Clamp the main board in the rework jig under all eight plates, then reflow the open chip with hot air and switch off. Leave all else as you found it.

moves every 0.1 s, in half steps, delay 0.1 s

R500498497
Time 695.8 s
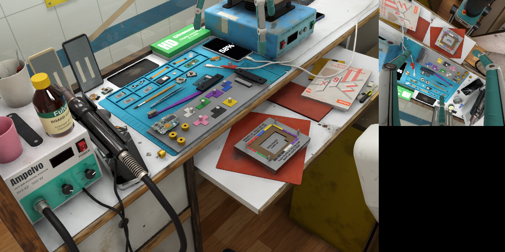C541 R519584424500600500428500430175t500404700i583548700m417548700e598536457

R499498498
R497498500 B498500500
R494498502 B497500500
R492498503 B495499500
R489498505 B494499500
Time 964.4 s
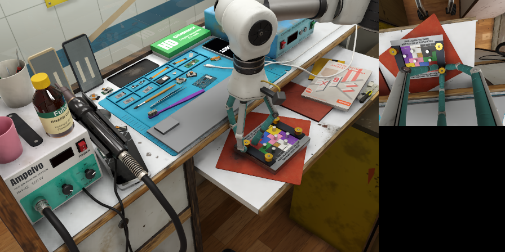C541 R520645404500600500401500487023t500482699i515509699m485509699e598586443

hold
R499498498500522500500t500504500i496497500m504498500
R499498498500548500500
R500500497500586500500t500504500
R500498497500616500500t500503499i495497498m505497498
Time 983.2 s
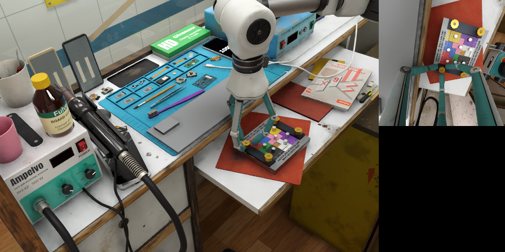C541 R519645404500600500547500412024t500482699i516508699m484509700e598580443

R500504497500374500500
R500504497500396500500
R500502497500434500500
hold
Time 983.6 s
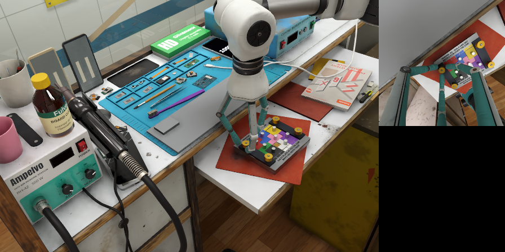C541 R520646404501600500595500467024t500481699i516509700m484509700e598583443

hold
hold
hold
R500498497500504500500t500503500i497498500m503498500
R500498497500508500500t500505500i495497500m505497500
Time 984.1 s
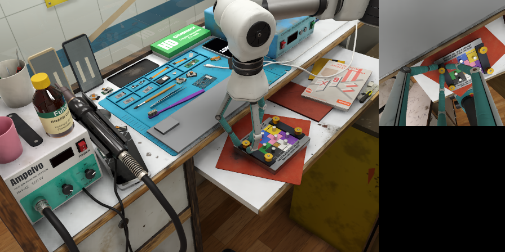C541 R520646404501600500597499475024t500482699i516509700m485509700e598583443

R499498496500518500500t500505500i495497500m505497500
R499498496500532500500t500505500i495497500m505497500
R499498496501558502500t500501500i497499499m503498499e503494500
R498498497501582502500t500508497i487494495m512493495
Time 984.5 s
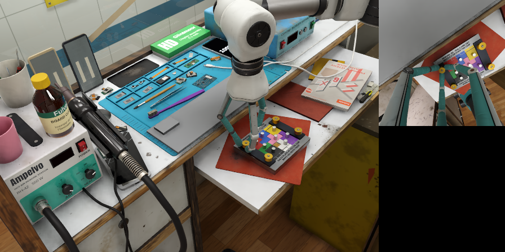C541 R519646403501600500593499463015t500487700i513506701m489507701e598583443

R499498498500598500500t500516493i477488489m520487490
R499498498500606500500t500520491i471486486m525485487
R500498500500608500500i470488486m523484488
R499496498500604500500t500519493i469490487m521482489
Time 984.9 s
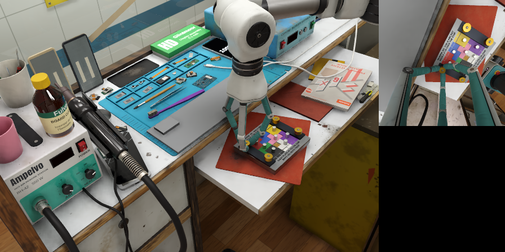C541 R519646404500600500560500420011t500489698i513502699m493509699e598582443

R500496497500574500500i469493487m520479488
R500496497500538500500t500517494i469496488m518476488
R502496496500492500500i468499488m516474488
R502496496500462500500i467501488m515473489
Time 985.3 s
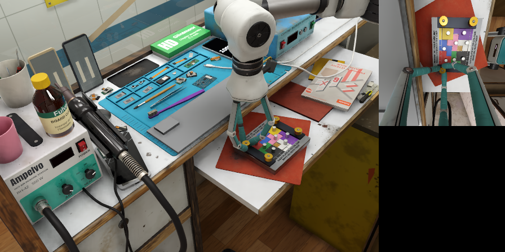C541 R519646404500600500525500403011t500489698i513499699m495511699e599581443

R502496496500462500500i467502488m515472488
R500496497500476500500
Rt501518493i467501487m517472487
Rt501518493i467502488m517472487
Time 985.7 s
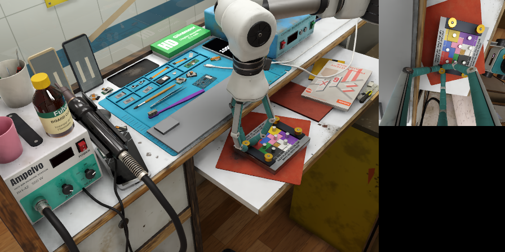C541 R520646404500600499542499409011t500489698i512501699m492509699e599582443

hold
Ri467502488m518471487
Rt500509497i485497495m511488495
Rt500499500i500499500m501501500
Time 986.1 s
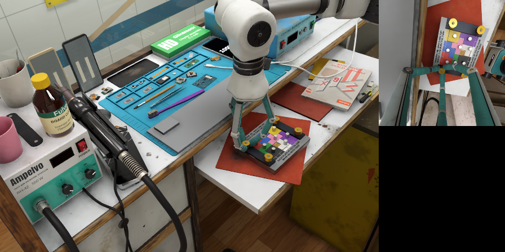C541 R520646404500600499543499410011t500489698i511503699m490508699e599582443

Ri501500500m500501500
Rt500499500i501501500m499501500
Rt500499500i500502500m498500500
Rt500498500i501502500m497501500
R500498497t500497500i501502499
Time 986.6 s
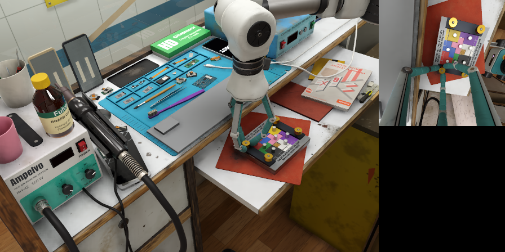C541 R519646404500600499543499410017t500486698i515503700m489510700e599582443

Rt500499500
Rt500501500
hold
R500492497t500499500i501502500m498500499
R500480497t500498501i501503501m498499500
R500464497t500497501i500504501m498499500
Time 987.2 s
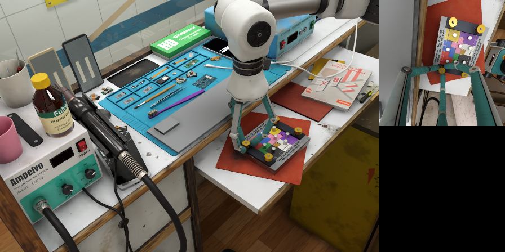C541 R519646404500600499543499410020t500485698i516505699m487511699e599582443

R500448497e499472496
R500450497m499499500
hold
R500484497
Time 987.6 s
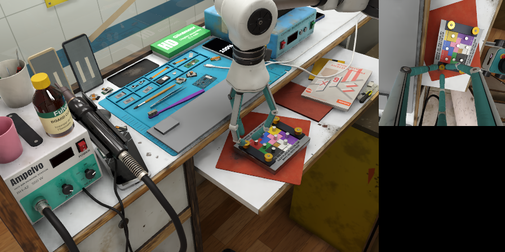C541 R519639404500600500543500410024t500482699i516509700m485510700e599578443

hold
hold
hold
hold
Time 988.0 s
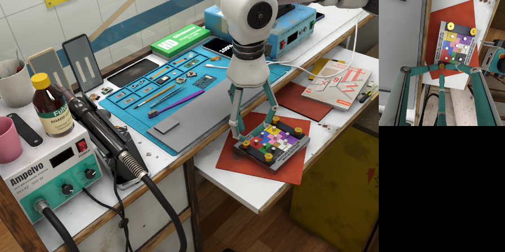C541 R519638404500600499543499410024t500482699i516509700m484509700e599577443

Re505474497
Re511444492
Re514420485
Re515414480
Re511416475
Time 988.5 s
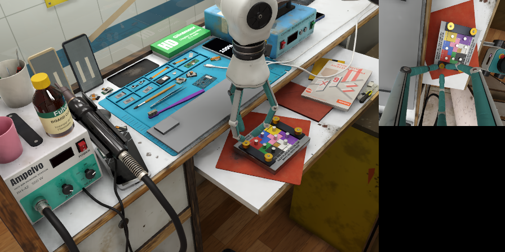C541 R519638404500600500543500410024t500482699i516509700m484509700e600569441

R500498497e510414469
Re507418465
hold
hold
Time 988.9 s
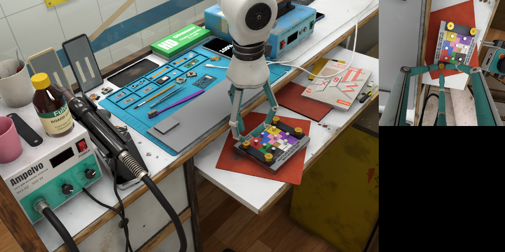C541 R519638403500600500543500410024t500482699i516509700m484509700e602554436

R493494476483476522500t500496500i503502500m497502500
R483492456466454546500t500491500i508505500m492504500
R476474431455436569500t500489500i510506500m490506500e609528553
R468456417455432581500m493504500
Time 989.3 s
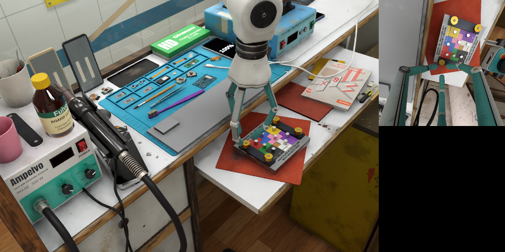C541 R517638400491599492552497415032t500477699i519511700m481511700e607554438

R457434405461438589500
R445426399467446592500
R436424400473456590500
R431420399478464587500
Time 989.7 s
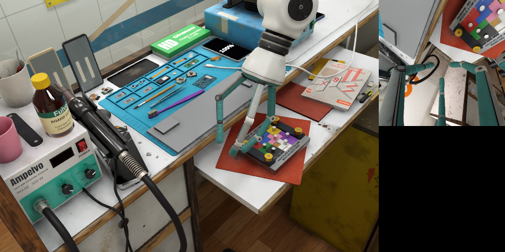C541 R509628383456580460578512439048t500470699i526515700m474515700e623564447

R427422397483472583500
R423428398485478579500
R417432394488484577500
R413434392492490575500e420602488
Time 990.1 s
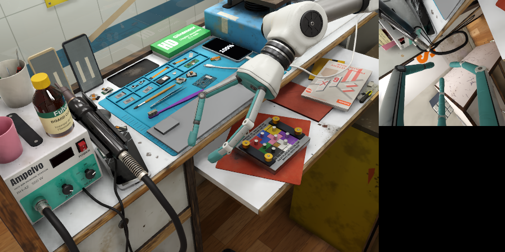C541 R495613366434548443575544451048t500470699i526515700m474515700e620581450

R409438393493500573500e407570476
R407444397497508571500
R416458417499518557500e403436456
R427472446502528545500e411386448
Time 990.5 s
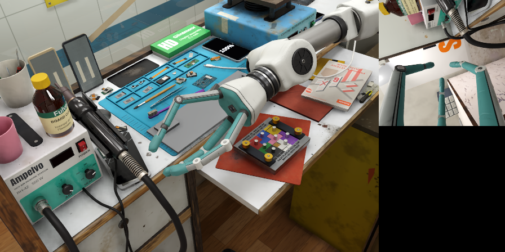C541 R479601349422516440552570451048t500470699i526515700m474515700e605591447

R435484475503534535500
R435494492504540529500e421440444
R420502512511552522500
R404510534523572511500
